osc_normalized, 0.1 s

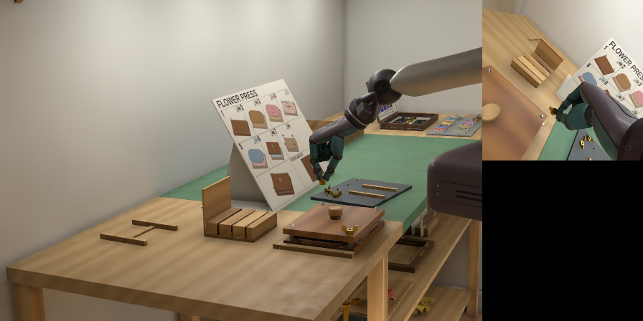R 587 -121 104, 9 4 -99, 87 49 10, 0, tips 15 41 124, 16 54 125, 6 45 63, -10 42 56, -22 42 51. Base. Camera -477 1111 505, 72 -66 -22, -68 -73 -4

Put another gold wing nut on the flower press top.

[0.000, 0.001, -0.024, 0.000, 0.000, 0.000, 1.00, 0.000, 0.000, 0.000, 0.000, 0.000, 0.000, 0.000, 0.000, 0.000, 0.000, 0.000, 0.000, 0.000, 0.000, 0.000, 0.000, 0.000, 0.000]
